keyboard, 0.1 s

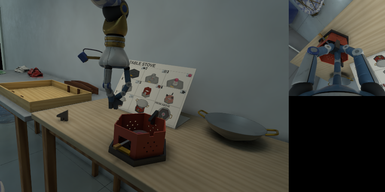R -83 140 515, 4 100 -6, 26 5 97, 8, tips 0 -16 147, 6 7 145, -8 7 144. Base. Camera 312, 2 24 97, 100 -10 0

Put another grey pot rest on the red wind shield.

> d6 f6 w5 k1 q3 x8
